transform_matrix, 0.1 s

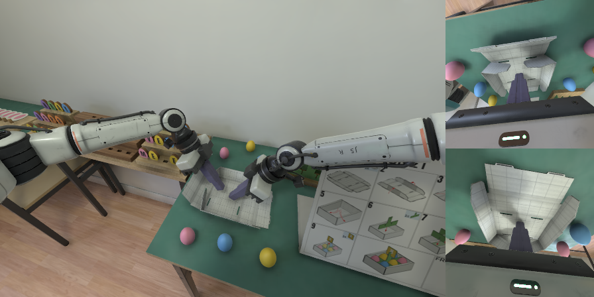R 486 42 19, 8 51 -86, -99 13 -1, 0. L 492 91 51, -6 -50 -87, 99 -12 0, 0. Base. Camera 150 15 505, 75 14 -64, 19 -98 0
right matrix: -0.107 -0.991 0.076 0.486 -0.850 0.131 0.510 0.042 -0.516 -0.010 -0.857 0.019; gripper: 0.000
left matrix: 0.102 0.993 -0.058 0.492 0.860 -0.118 -0.497 0.091 -0.501 0.001 -0.866 0.051; gripper: 0.000
base: 0.000 0.000 0.000

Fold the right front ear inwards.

right matrix: -0.111 -0.992 0.067 0.485 -0.860 0.129 0.493 0.039 -0.498 -0.003 -0.867 0.018
left matrix: 0.105 0.993 -0.060 0.494 0.859 -0.120 -0.497 0.092 -0.500 0.001 -0.866 0.012
